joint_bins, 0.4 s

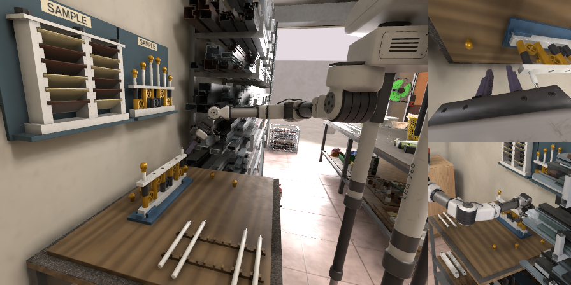R joints 77 81 -93 87 91 -53 -16, 826 -252 155, 51 24 -83, -40 92 2, 29. Torso joints 645. Base. Camera 448 700 447, 24 -94 -24, -96 -26 4

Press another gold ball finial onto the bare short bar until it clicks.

90 127 116 56 129 107 122 92 129 128 128 128
